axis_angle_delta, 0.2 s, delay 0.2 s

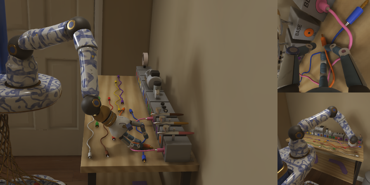R 575 -361 19, 76 6 -64, -64 -4 -76, 23, tips 0 -32 146, 14 4 147, -11 5 146. Base. Camera 405 -1501 660, 13 93 -35, 99 -11 6

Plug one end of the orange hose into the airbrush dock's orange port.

position: 0.0 0.0 -0.1; rotation: 0.58 0.80 -0.17 0.1; gripper: 3.9; thumb: 0.0 0.0 -0.1; index: 0.9 0.9 -0.1; middle: -1.1 0.7 0.0
base: 0.0 0.0 0.0
